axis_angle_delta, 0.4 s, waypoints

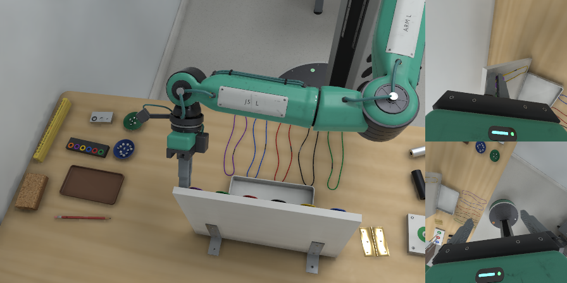R 567 42 494, 0 0 -100, 0 -100 0, 110. L 733 426 297, 42 54 -73, -45 -58 -68, 5. Camera 736 791 1065, -11 -48 -87, -89 43 -12

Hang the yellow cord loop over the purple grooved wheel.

right position: 0.0 0.0 0.0; rotation: 0.68 -0.73 -0.02 0.1
left position: -1.3 -1.7 1.2; rotation: -0.69 0.73 -0.02 0.1; gripper: 2.3
